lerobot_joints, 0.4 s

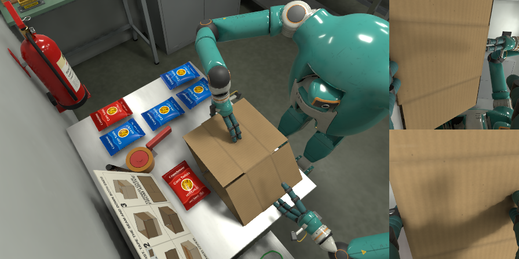R joints 76 57 -48 111 87 -92 -24, 449 -132 137, 1 19 -98, -2 98 19, 126, tips 0 -66 148, 12 78 145, -12 77 145. L joints 46 70 -57 87 -9 62 -116, 439 188 84, 2 -99 -13, 0 -13 99, 126, tips 0 75 145, 12 -76 146, -12 -76 146. Torso joints 454. Base. Camera 807 260 987, -26 -45 -86, -82 57 -4
{"right_j1.pos": 76.5, "right_j2.pos": 56.9, "right_j3.pos": -48.5, "right_j4.pos": 110.6, "right_j5.pos": 87.5, "right_j6.pos": -92.4, "right_j7.pos": -23.9, "right_grip.pos": 100, "right_thumb_x.pos": 0.0, "right_thumb_y.pos": -65.6, "right_thumb_z.pos": 148.2, "right_index_x.pos": 11.5, "right_index_y.pos": 77.6, "right_index_z.pos": 145.1, "right_middle_x.pos": -11.5, "right_middle_y.pos": 77.3, "right_middle_z.pos": 145.2, "left_j1.pos": 46.3, "left_j2.pos": 70.5, "left_j3.pos": -56.8, "left_j4.pos": 86.6, "left_j5.pos": -9.3, "left_j6.pos": 61.9, "left_j7.pos": -116.4, "left_grip.pos": 100, "left_thumb_x.pos": 0.0, "left_thumb_y.pos": 75.2, "left_thumb_z.pos": 145.5, "left_index_x.pos": 11.5, "left_index_y.pos": -75.7, "left_index_z.pos": 145.9, "left_middle_x.pos": -11.5, "left_middle_y.pos": -75.7, "left_middle_z.pos": 145.9, "t1.pos": 454.5, "forward.pos": 0.0, "left.pos": 0.0, "turn_left.pos": 0.0}

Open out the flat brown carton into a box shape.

{"right_j1.pos": 83.9, "right_j2.pos": 48.9, "right_j3.pos": -48.8, "right_j4.pos": 108.0, "right_j5.pos": 89.4, "right_j6.pos": -95.1, "right_j7.pos": -17.0, "right_grip.pos": 79, "right_thumb_x.pos": 0.0, "right_thumb_y.pos": -46.4, "right_thumb_z.pos": 153.3, "right_index_x.pos": 11.5, "right_index_y.pos": 71.5, "right_index_z.pos": 147.7, "right_middle_x.pos": -11.5, "right_middle_y.pos": 72.4, "right_middle_z.pos": 147.1, "left_j1.pos": 44.1, "left_j2.pos": 67.5, "left_j3.pos": -54.8, "left_j4.pos": 83.4, "left_j5.pos": -6.1, "left_j6.pos": 66.5, "left_j7.pos": -119.2, "left_grip.pos": 94, "left_thumb_x.pos": 0.0, "left_thumb_y.pos": 75.1, "left_thumb_z.pos": 145.4, "left_index_x.pos": 11.5, "left_index_y.pos": -72.4, "left_index_z.pos": 147.9, "left_middle_x.pos": -11.5, "left_middle_y.pos": -71.5, "left_middle_z.pos": 147.5, "t1.pos": 453.8, "forward.pos": 0.0, "left.pos": 0.0, "turn_left.pos": 0.0}
